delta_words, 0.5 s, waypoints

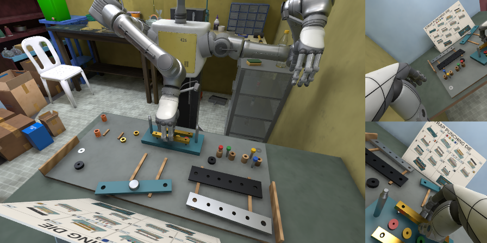R -37 450 473, 1 100 -1, -27 -1 -96, 10, tips 16 38 134, 25 64 135, 7 64 135, -11 47 60. L 390 242 572, 0 100 0, 27 0 96, 104, tips 9 10 133, 25 -112 135, 7 -113 135, -11 -113 131. Base. Camera 517, 1 63 78, 100 -2 0

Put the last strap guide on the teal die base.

R down 2 away 1 tipaway 0 close 10t502525490i498487495m499487494r500500500 L right 0 tipaway 0 B500500500
